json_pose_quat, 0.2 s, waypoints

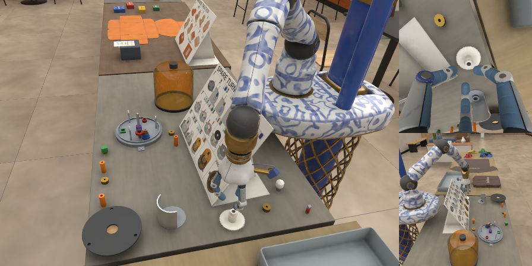R 399 381 90, -2 -1 -100, 83 56 -2, 36, tips 0 -26 147, 22 13 147, -23 13 147. Base. Camera 635 894 722, -20 -77 -60, -97 23 4
{"arm": {"position": [0.399, 0.381, 0.090], "rotation": [0.005, -0.469, -0.883, 0.007], "gripper": 0.036, "thumb": [0.000, -0.026, 0.147], "index": [0.022, 0.013, 0.147], "middle": [-0.023, 0.013, 0.147]}, "base": [0.000, 0.000, 0.000]}

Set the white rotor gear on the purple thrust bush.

{"arm": {"position": [0.399, 0.381, 0.080], "rotation": [0.003, -0.463, -0.887, 0.007], "thumb": [0.000, -0.025, 0.147]}, "base": [0.000, 0.001, 0.000]}
